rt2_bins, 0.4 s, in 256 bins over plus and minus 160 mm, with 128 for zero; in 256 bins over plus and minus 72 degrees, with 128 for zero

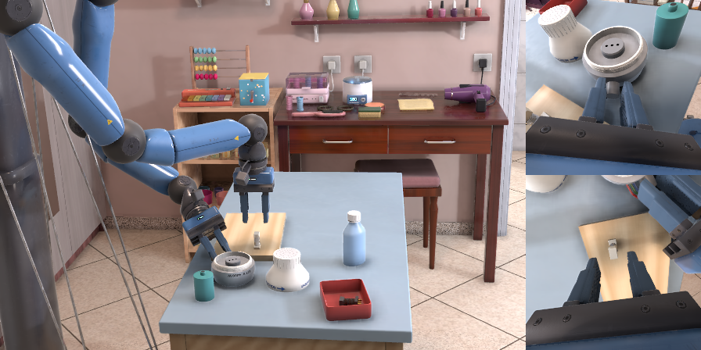R 457 129 100, 0 0 -100, -99 -11 0, 40. L 391 41 33, 60 -62 -50, -80 -50 -35, 23. Base. Camera 876 -1604 830, -21 92 -33, 98 21 -4

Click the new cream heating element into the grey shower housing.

0 128 128 119 128 128 128 147 128 128 128 128 128 128 192 128 128 128
